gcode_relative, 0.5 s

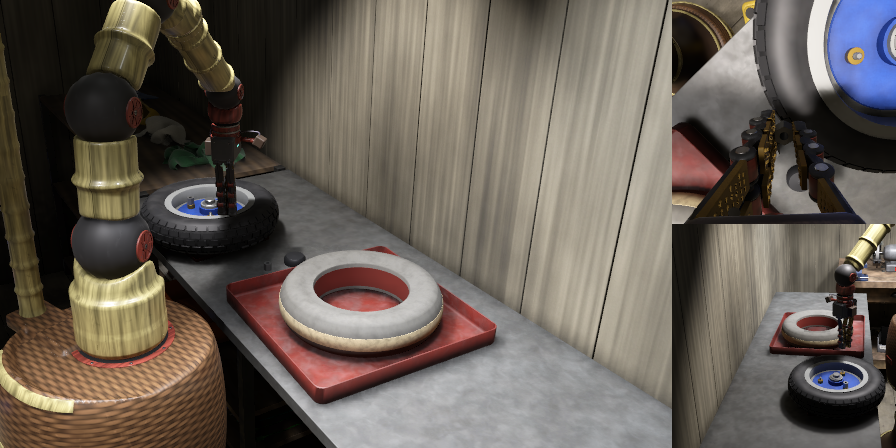R 502 216 155, -1 0 -100, 84 55 -1, 16. Base. Camera -600 -960 849, 72 55 -42, 62 -78 3

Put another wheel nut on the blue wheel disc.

G91 G1 X25.8 Y75.2 Z0.5 A0.0 B-0.1 C49.5 S0.3
